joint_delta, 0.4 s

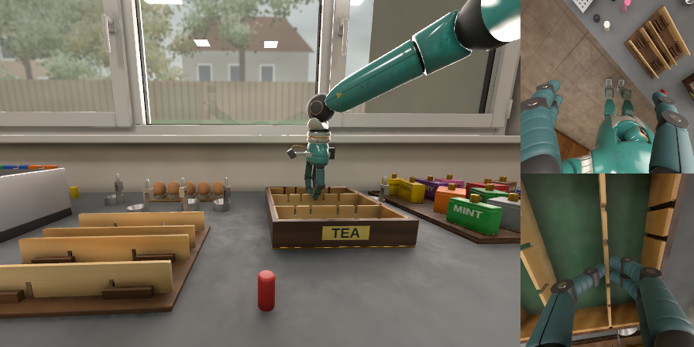R joints 85 108 -83 95 -80 65 -129, 430 -565 57, 7 -7 -100, 71 -69 10, 0, tips 0 -8 145, 12 8 146, -12 7 146. L joints 142 58 -76 75 -61 115 -34, 486 145 415, 0 0 -100, 0 -100 0, 126, tips 0 75 145, 12 -74 147, -12 -74 147. Torso joints 415. Base. Head -46 9. Camera 165 -66 204, 69 -71 -16, -72 -70 0

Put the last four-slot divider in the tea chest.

R499501500500500499500507t500495500i500505500m500504500 B500500500
